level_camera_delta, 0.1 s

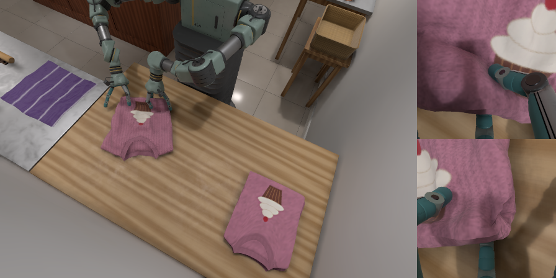R -373 975 693, 19 71 -68, -64 61 46, 92, tips 0 -51 147, 83 48 140, -13 8 147. L -225 969 680, -18 89 -41, -53 -44 -73, 59, tips 0 11 148, 79 -46 142, -6 -8 147. Base. Camera 1003, 6 89 45, 100 -7 0

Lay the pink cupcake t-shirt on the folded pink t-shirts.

R508501497500500500504t500501500i505503495m500500500 L500500500500500500485t500495498i500500500m501505499 B500500500
